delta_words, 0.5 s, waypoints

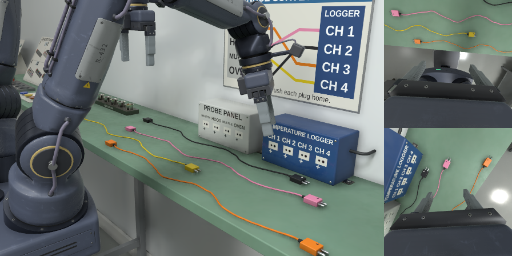R 168 230 788, 24 97 -7, -26 0 -97, 76. L -143 113 998, 0 100 0, 64 0 -76, 110. Base. Camera 406, 0 29 96, 100 0 0

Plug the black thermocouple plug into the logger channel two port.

R right 63 down 92 away 98 tipnear 5 cw 35 tipright 8 L away 1 tipaway 0 B500500500
